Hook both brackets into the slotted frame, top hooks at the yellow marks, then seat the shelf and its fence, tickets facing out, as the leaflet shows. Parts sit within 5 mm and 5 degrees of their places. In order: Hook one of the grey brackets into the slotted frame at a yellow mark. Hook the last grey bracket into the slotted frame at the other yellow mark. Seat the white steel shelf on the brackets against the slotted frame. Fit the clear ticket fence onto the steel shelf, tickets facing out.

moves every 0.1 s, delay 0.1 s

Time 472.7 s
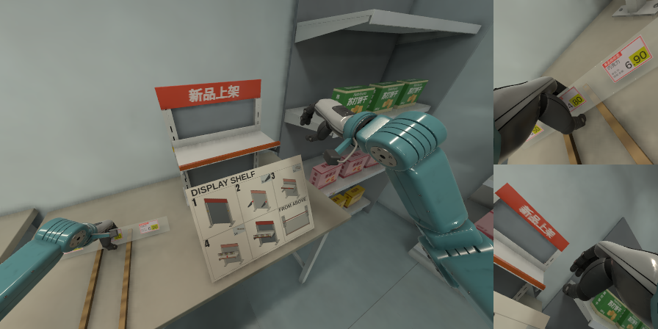C535 R541544357482571568481429568028t515525624i521568625m504568626e602580290 L381642330504600495545494411011t516463621i521440623m504434624e386589237 E488535

L499496499507500486500t500495499m500505499
L498495500507500485500t500495499i500504499m500505499
L498495499507500485500t501495498i500505499m500504499e493495489
L498495499508500485500t501495499m500503500
L498495499508500485500i500506499m500502500
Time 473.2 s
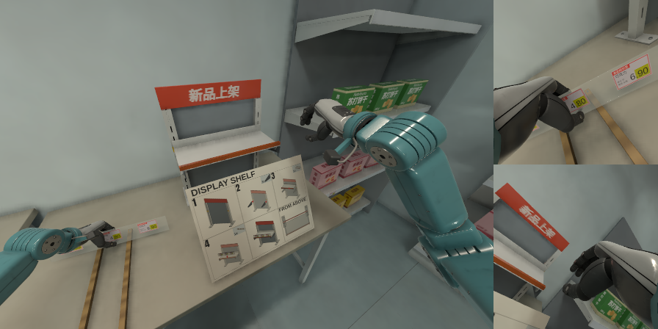C535 R541544357482571568481429568028t515525624i521568625m504568626e602580291 L382639330533594510543494410002t516459620i521443623m504441623e383587231 E488535

L499496499507500485500t501495499m500502500
L499496500507500486500t501494499i500506499m500503500
L498496500507500486500t500496499m500502500
L499496499506499488500t500498500i499504499
L500498499t500500501i499503500m500501501
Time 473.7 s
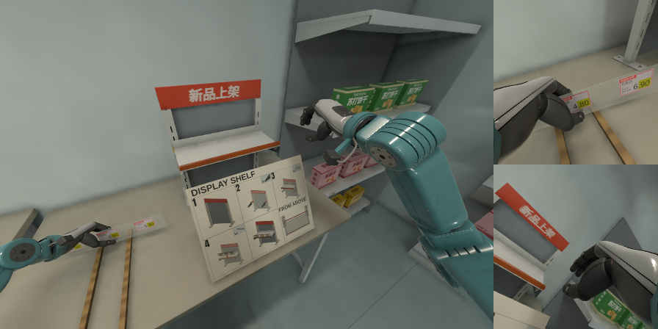C535 R541544357482571568481429568028t515525624i521568625m504568626e602580290 L382637330553582520542495410001t516459622i521444624m504442624e383589228 E488535

Lt500502501i500501500m500500501
Lt500502501
Lm500501500
L500499500t501494498i500503499m500502499
L500498500t502485495i499508497m500505498
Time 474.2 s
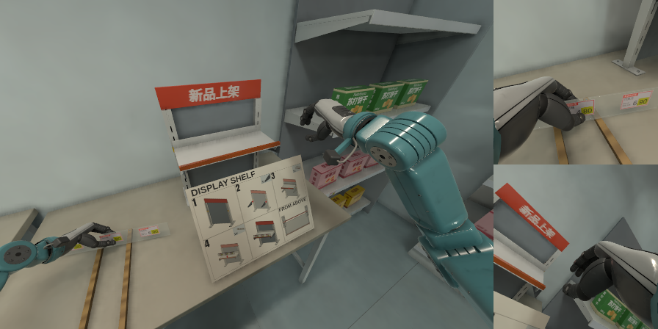C535 R541544357482571568481429568028t515525624i521568625m504568626e602581291 L382637330554582521543495410003t515462623i521445624m504443624e383589228 E488535

L500496500t503479491i499514494m500507497
L500494500
L500494500t502482492i499514494m501507497
L500495500
L499495500m501507497
